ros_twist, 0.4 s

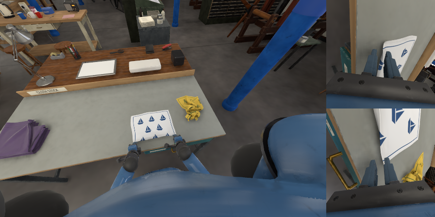R 369 -159 852, 68 0 -73, 73 0 68, 20. L 369 138 853, 68 0 -74, 74 1 68, 20. Base. Head -11 55. Camera 101 -14 1656, 56 -11 -82, -20 -98 0

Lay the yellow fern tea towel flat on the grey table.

right_twist: {linear: {x: -0.011, y: 0.001, z: 0.025}, angular: {x: 0.01, y: 0.12, z: 0.00}}
right_gripper: {position: 0.026}
left_twist: {linear: {x: -0.013, y: -0.001, z: 0.026}, angular: {x: 0.00, y: 0.10, z: 0.00}}
left_gripper: {position: 0.026}
cmd_vel: {linear: {x: 0.000, y: 0.000}, angular: {z: 0.000}}
head: {pan: 0.00, tilt: 0.00}
